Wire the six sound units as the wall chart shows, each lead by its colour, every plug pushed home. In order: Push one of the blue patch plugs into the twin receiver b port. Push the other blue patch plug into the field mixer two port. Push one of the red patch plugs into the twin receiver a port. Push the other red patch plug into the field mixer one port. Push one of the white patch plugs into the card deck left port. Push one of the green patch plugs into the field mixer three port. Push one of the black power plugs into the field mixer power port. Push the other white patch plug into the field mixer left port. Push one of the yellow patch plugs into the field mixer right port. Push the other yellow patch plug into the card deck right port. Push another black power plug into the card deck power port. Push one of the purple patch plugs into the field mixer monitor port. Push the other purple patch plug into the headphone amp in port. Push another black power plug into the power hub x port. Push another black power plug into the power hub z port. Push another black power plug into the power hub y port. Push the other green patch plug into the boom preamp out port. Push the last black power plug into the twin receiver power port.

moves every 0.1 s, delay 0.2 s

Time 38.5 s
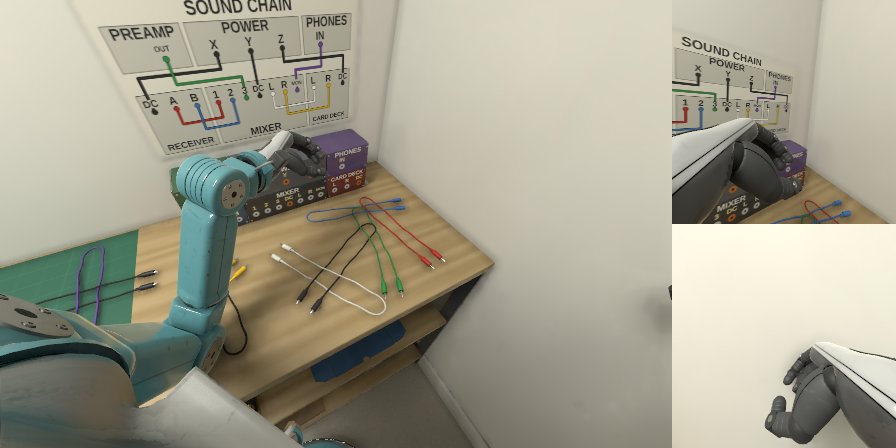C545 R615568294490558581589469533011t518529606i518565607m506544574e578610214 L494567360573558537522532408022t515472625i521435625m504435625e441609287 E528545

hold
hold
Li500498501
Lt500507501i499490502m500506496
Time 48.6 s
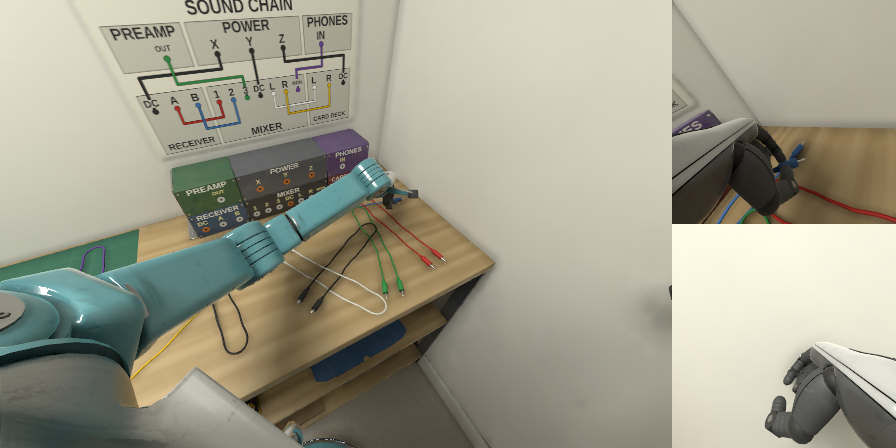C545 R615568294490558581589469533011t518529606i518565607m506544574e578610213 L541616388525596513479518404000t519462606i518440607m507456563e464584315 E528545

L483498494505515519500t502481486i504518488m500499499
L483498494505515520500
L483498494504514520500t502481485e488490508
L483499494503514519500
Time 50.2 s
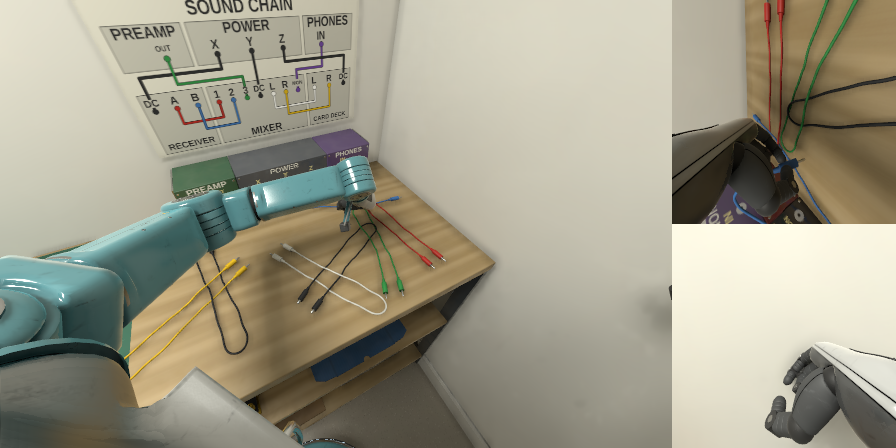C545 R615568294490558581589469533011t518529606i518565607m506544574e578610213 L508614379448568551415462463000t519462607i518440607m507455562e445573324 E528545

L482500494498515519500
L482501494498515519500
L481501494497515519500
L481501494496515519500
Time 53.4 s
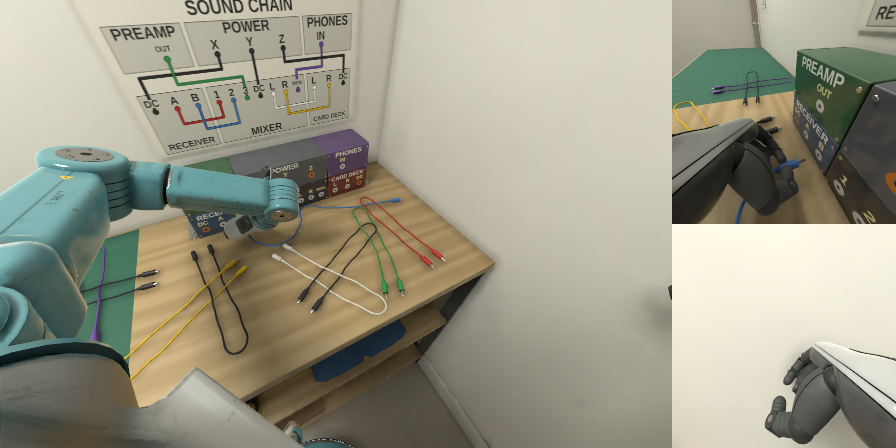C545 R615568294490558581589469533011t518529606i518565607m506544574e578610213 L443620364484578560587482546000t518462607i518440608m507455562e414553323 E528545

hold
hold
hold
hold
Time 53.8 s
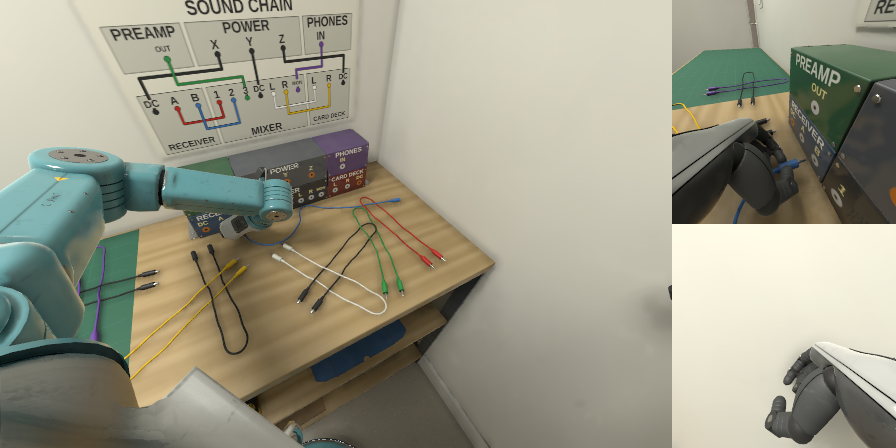C545 R615568294490558581589469533011t518529606i518565607m506544574e578610213 L440621366485578560588483545000t518462607i518440608m507455562e413553322 E528545

Lt504473475i506525480
hold
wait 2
L500503503
L500505506
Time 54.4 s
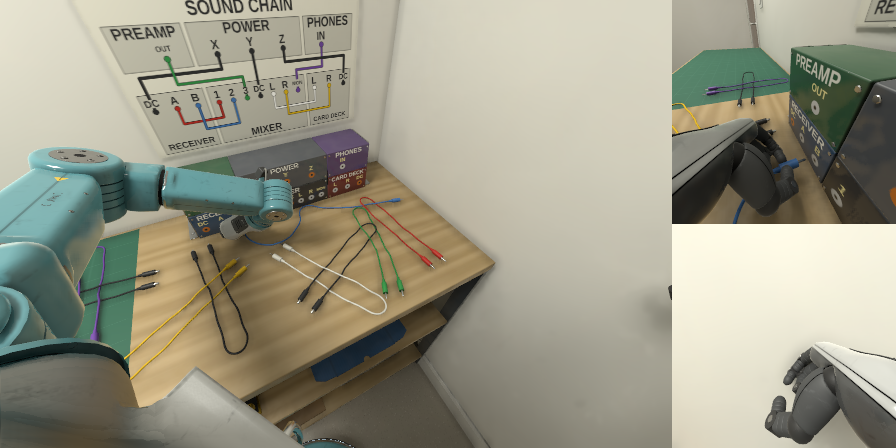C545 R615568294490558581589469533011t518529606i518565607m506544574e578610213 L440621366485578560588483545000t519462607i518440608m507455562e413553322 E528545

L498504507
L497501506
L498500504
L499500503
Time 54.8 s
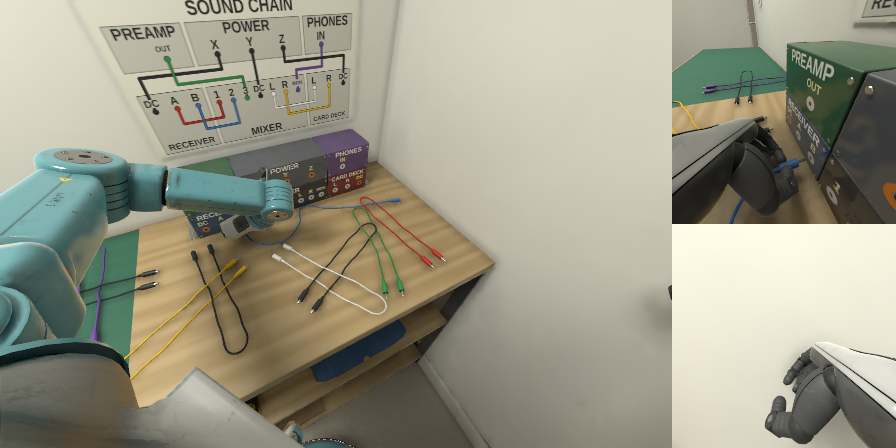C545 R615568294490558581589469533011t518529606i518565607m506544574e578610213 L440623368485578560588483545000t519462607i518440608m507455562e413554322 E528545

L499500503
L499500503
L498500502
L498500502
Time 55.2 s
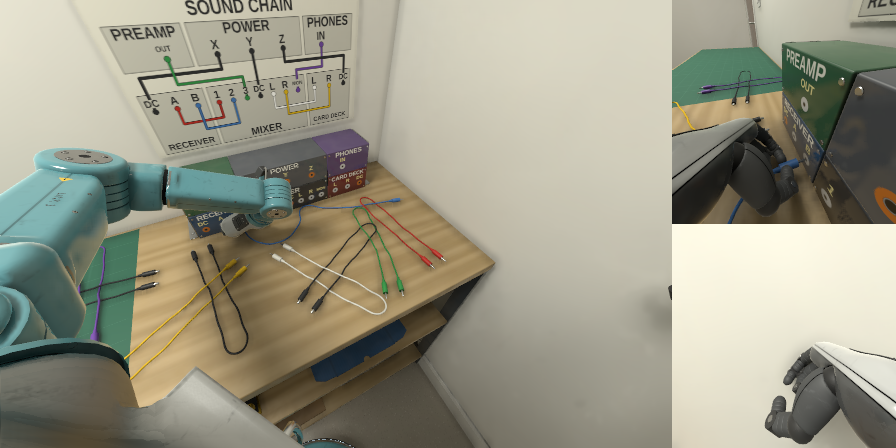C545 R615568294490558581589469533011t518529606i518565607m506544574e578610213 L439623370485578560588483545000t519462607i518440608m507455562e413554322 E528545

hold
hold
hold
L498501502500496500500
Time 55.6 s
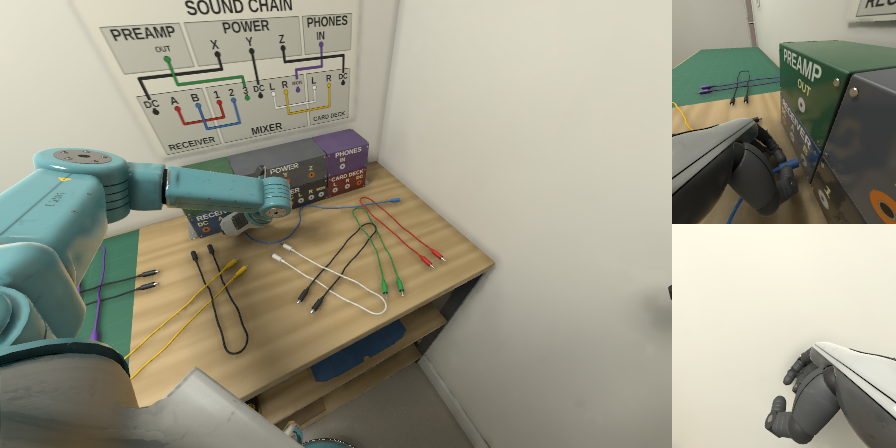C545 R615568294490558581589469533011t518529606i518565607m506544574e578610214 L438623371485579560588483545000t519462607i518440608m507455562e413554322 E528545

L497501504499493499500
L496500505499493499500e506497504
L495500506499495500500
L496500505499497500500
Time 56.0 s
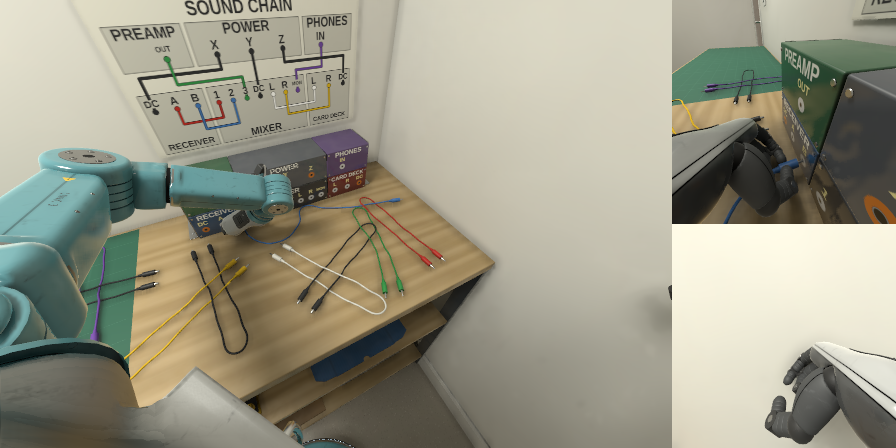C545 R615568294490558581589469533011t518529606i518565607m506544574e578610214 L438623371482579559585482549000t518462607i518440608m507455562e414554323 E528545

L495500506500498500500
L494500507
L494500508
L494500509
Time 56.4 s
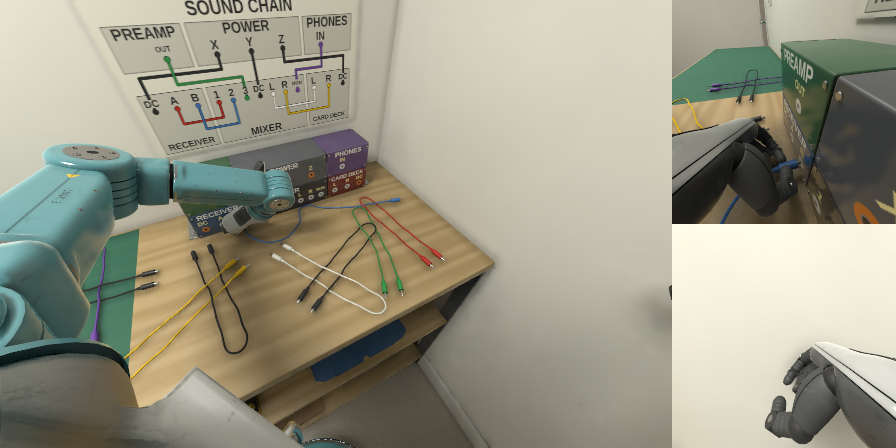C545 R615568294490558581589469533011t518529606i518565607m506544574e578610214 L437623372480580557583483553000t518462607i518440608m507455562e416553324 E528545

L494500508t505474478i506526479
L495500507t506475480i507527478
hold
L498500501
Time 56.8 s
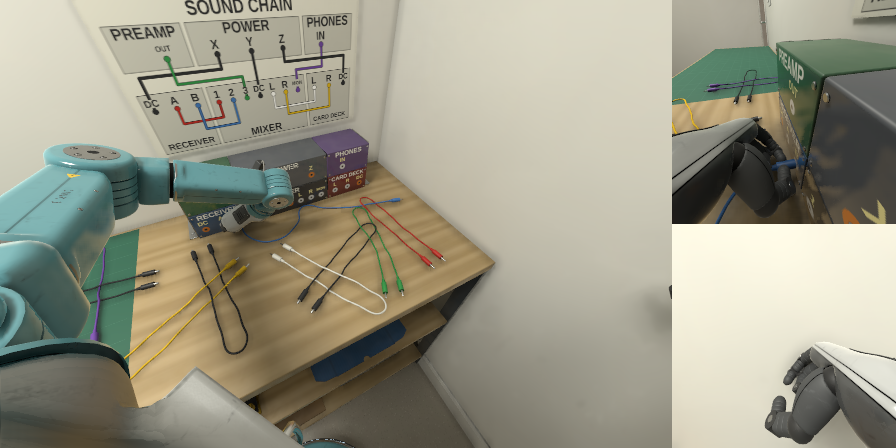C545 R615568294490558581589469533011t518529606i518565607m506544574e578610214 L437623374480580557583483553000t516460605i518440609m507455562e416553324 E528545

L499500498
hold
L499500498
hold
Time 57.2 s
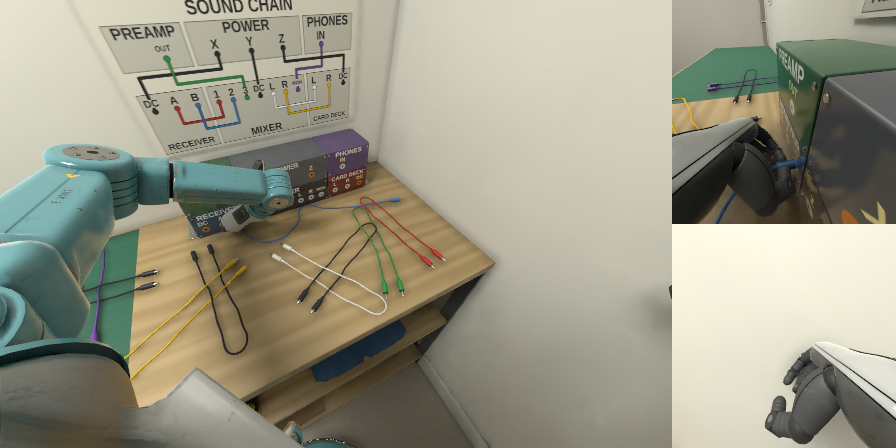C545 R615568294490558581589469533011t518529606i518565607m506544574e578610213 L437623373480579557583482553000t516461605i518440609m507455562e416553323 E528545

hold
L500500499t504480486i505522484
L500500500500500500500t502493496i502508496
L501498498t500501500i500499500
L502495495
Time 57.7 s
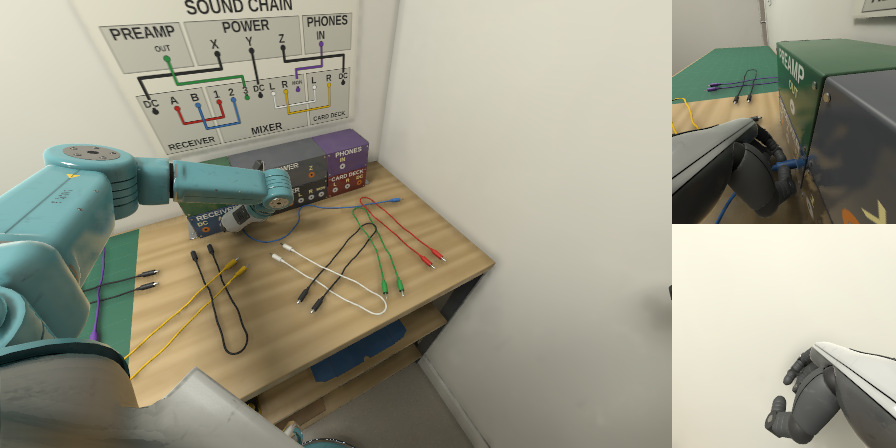C545 R615568294490558581589469533011t518529606i518565607m506544574e578610213 L437623374480580557583483553000t517461605i518440609m507455562e416553324 E528545

L504490491
L506486486t500502500i500498500
L508484480t500507500i499496499m500501502
L510484477t500510502i499495499m500501506e497489500
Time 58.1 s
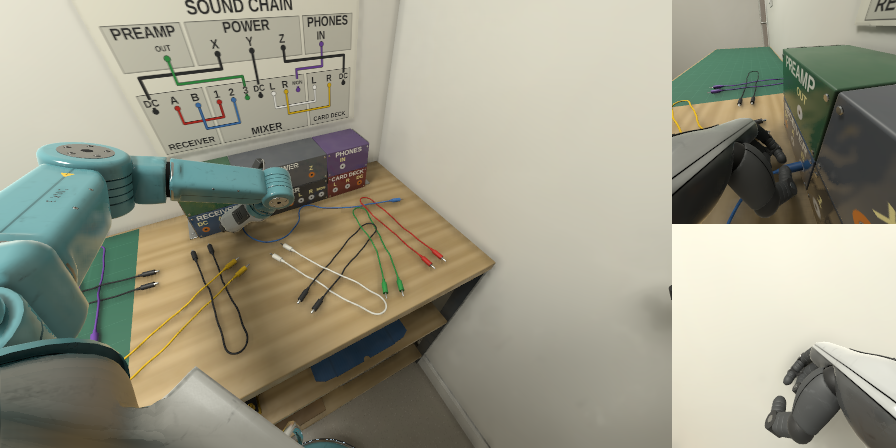C545 R615568294490558581589469533011t518529606i518565607m506544574e578610213 L438620371480579557583482553000t517462605i518439609m507455562e415552323 E528545

L507489485e499490501
L502496495t500504500i500499499m500500506e501496501
Lm500500506
Lm500501505
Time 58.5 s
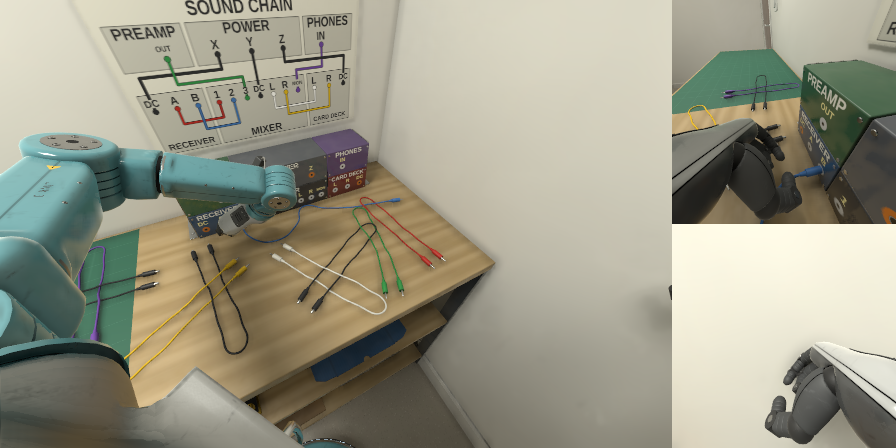C545 R615568294490558581589469533011t518529606i518565607m506544574e578610214 L441614363480579558583482553011t517471607i517434608m507456568e413549323 E528545

B500500499
B499500491
Lm500500501 B497501475
B494502459
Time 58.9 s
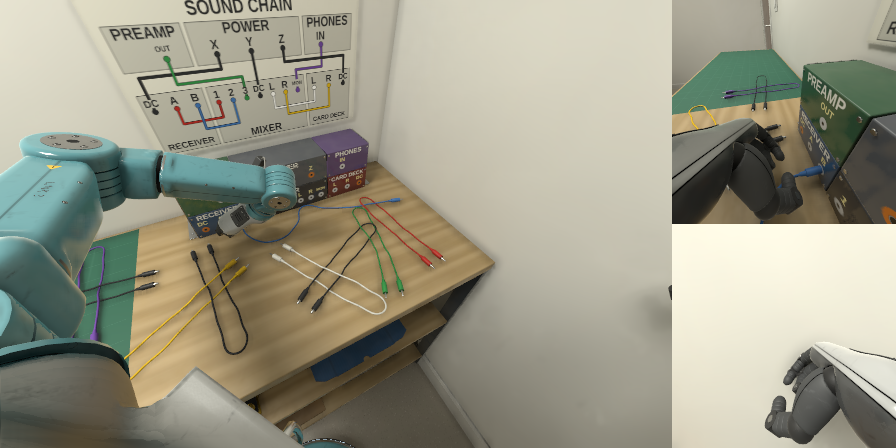C545 R615568294490558581589469533011t518529606i518565607m506544574e578610214 L441614363480579557583482553011t517472606i517434608m507457573e413548323 E528545

B493503446
B492503438
B492503435
B492502439
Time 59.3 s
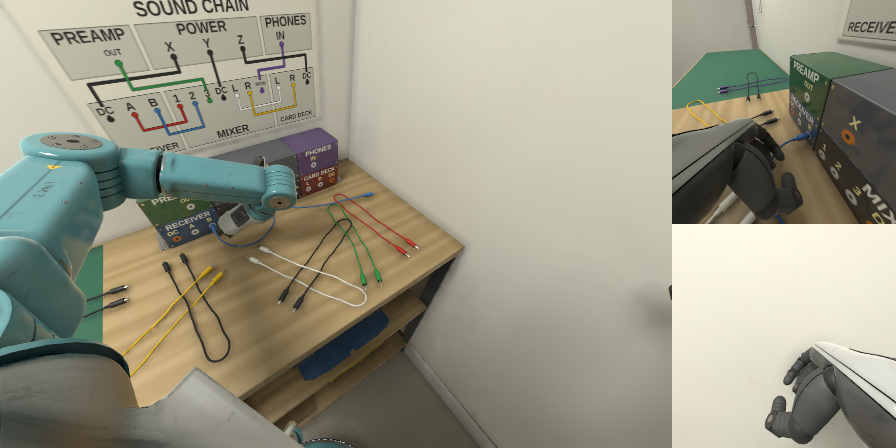C545 R615568294490558581589469533011t518529606i518565607m506544574e578610216 L441614364480580557583482553011t517472606i517434608m507457574e411549322 E528545

B493502447
B494502459
B497501475
hold
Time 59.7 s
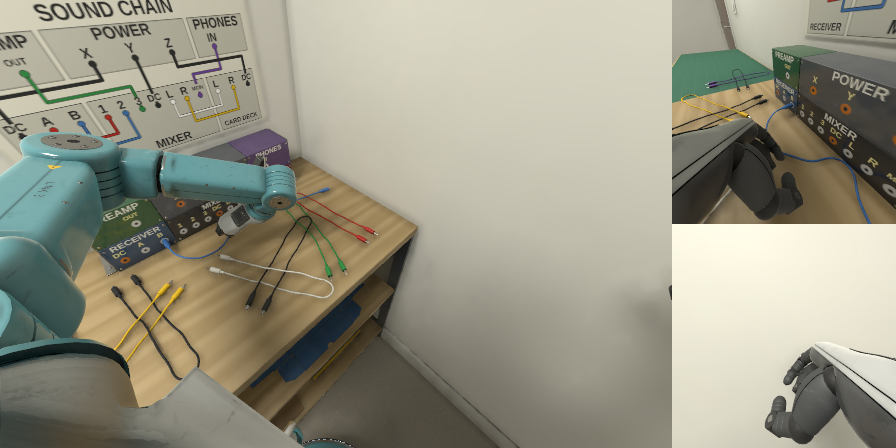C545 R615568294490558581589469533011t518529606i518565607m506544574e578610214 L441614364480580557583483553011t517472606i517434608m507457574e413549323 E528545

hold
hold
hold
hold
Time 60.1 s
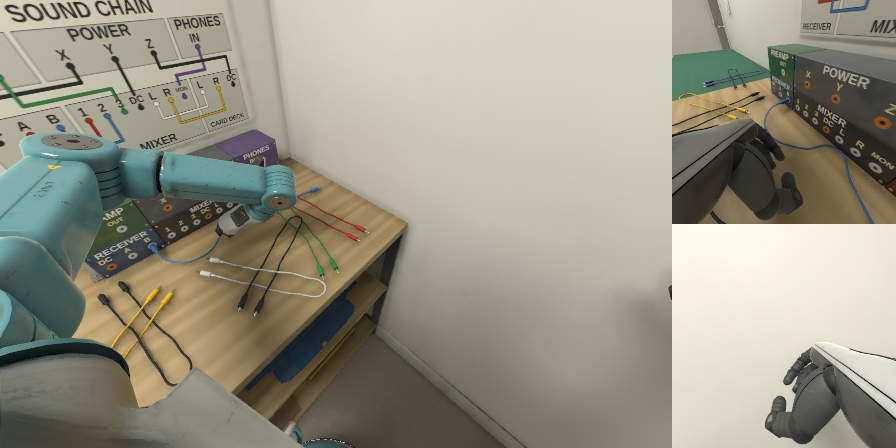C545 R615568294490558581589469533011t518529606i518565607m506544574e578610213 L441614363480580557583483553011t517472606i517434608m507457574e414549323 E528545

L501499501502499499500
L502497502504497497500
L502497503508495495500
L503498504511494493500
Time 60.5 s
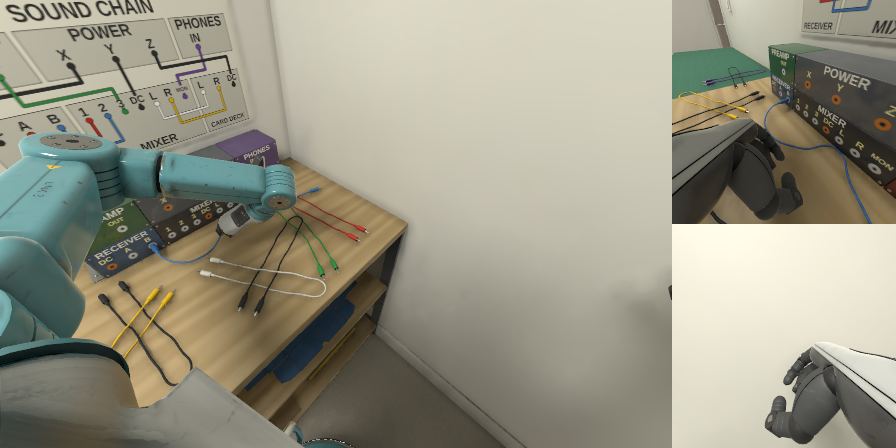C545 R615568294490558581589469533011t518529606i518565607m506544574e578610213 L441614364480579559582481554011t517472606i517434608m507457574e413548323 E528545

L504499505514492491500
L505499506517489488500
L505498507517488487500
L504499507516488486500
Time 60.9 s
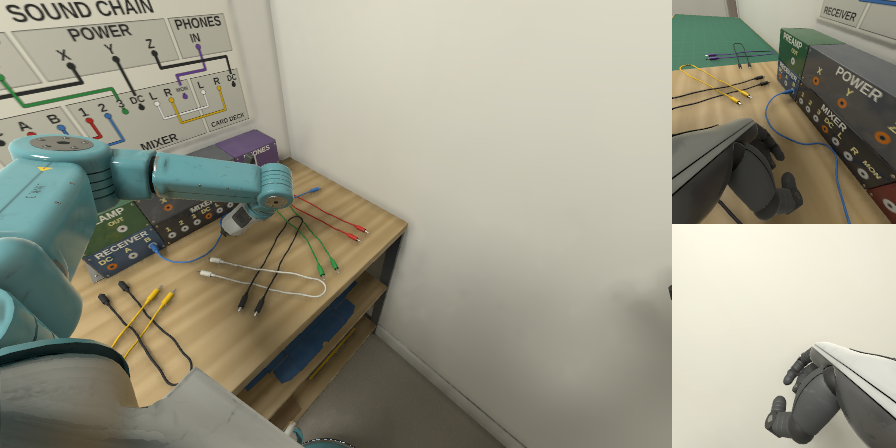C545 R615568294490558581589469533011t518529606i518565607m506544574e578610213 L443613366482569570572461557011t517472606i517434608m507457574e412549322 E528545

L505499507516487486500
L506499507515487486500
L506498508514487485500
L506499508513487484500
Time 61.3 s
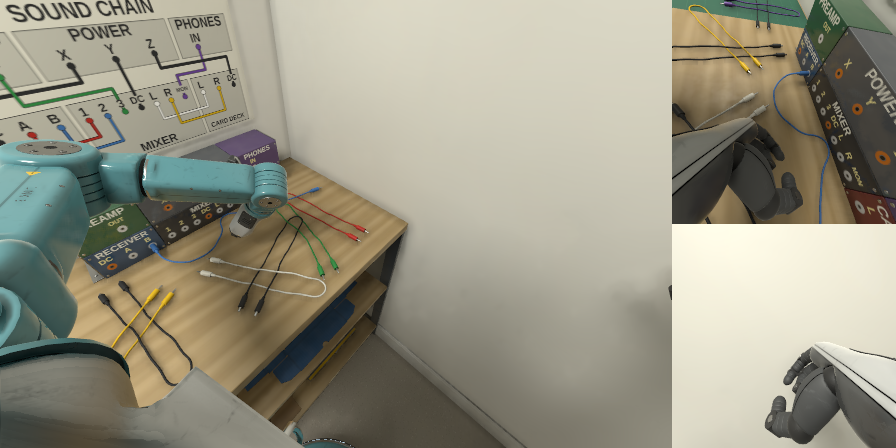C545 R615568294490558581589469533011t518529606i518565607m506544574e578610213 L445612370480554582550434556011t517472606i517434608m507457574e409549320 E528545

L506499508513486484500
L506499508512486484500
L506499508511486483500
L506499508510486483500
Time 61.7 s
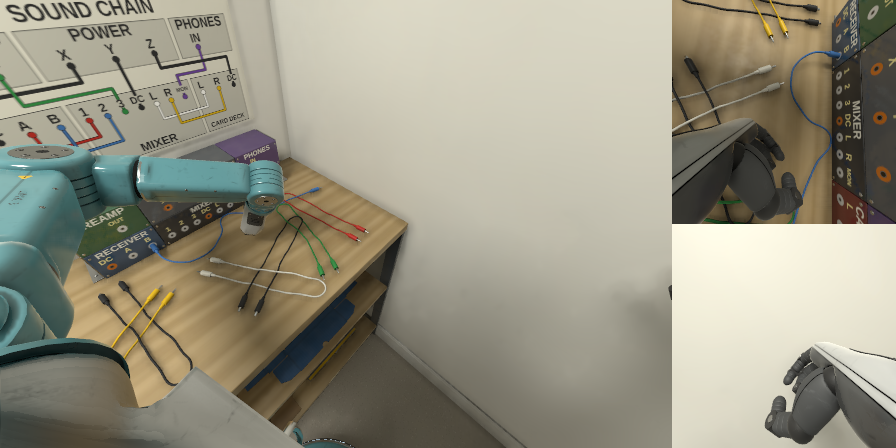C545 R615568294490558581589469533011t518529606i518565607m506544574e578610213 L448611373474543587521415548011t517472606i517434608m507457574e407550319 E528545

L506499508510485483500
L506499509509485483500
L506499509508485482500
L506499509508485482500
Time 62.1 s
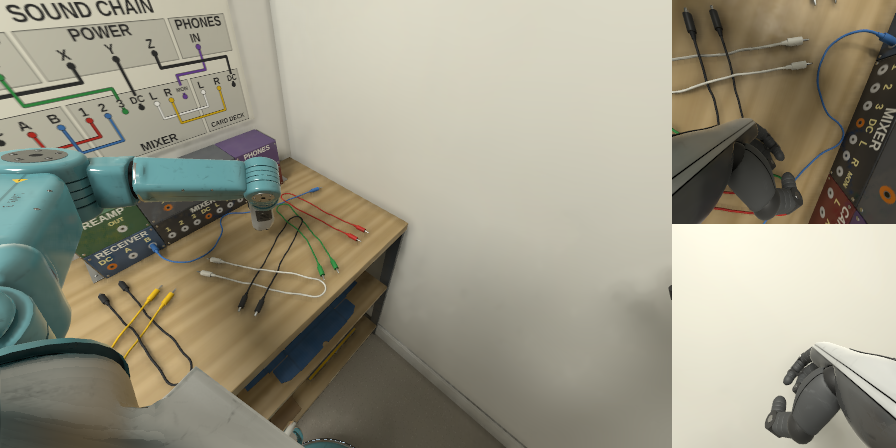C545 R615568294490558581589469533011t518529606i518565607m506544574e578610213 L450610377465537586488407536011t517472606i517434608m507457574e405551318 E528545

L506499508507485482500
L506499508506485482500e498498499
L505499509506485482500
L505499509505485482500
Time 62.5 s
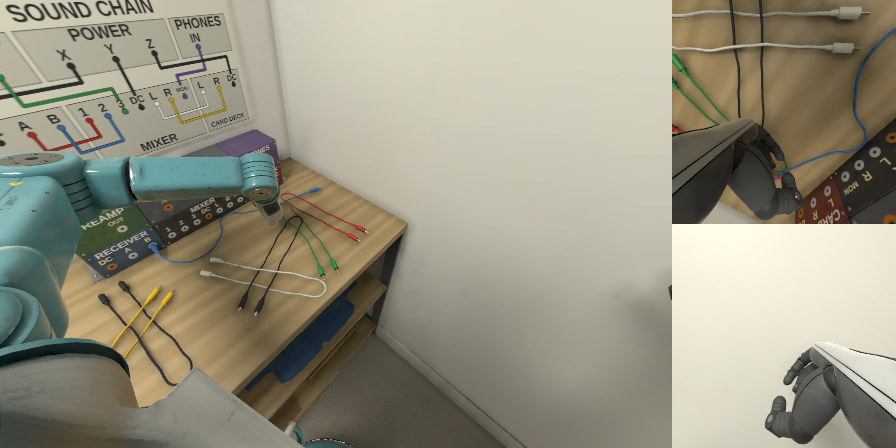C545 R615568294490558581589469533011t518529606i518565607m506544574e578610213 L452610380457538582461410521011t517472606i517434608m507457574e405552317 E528545

L506500508504485481500
L506499509504484481500
L506499509504484482500
L506500508503485482500
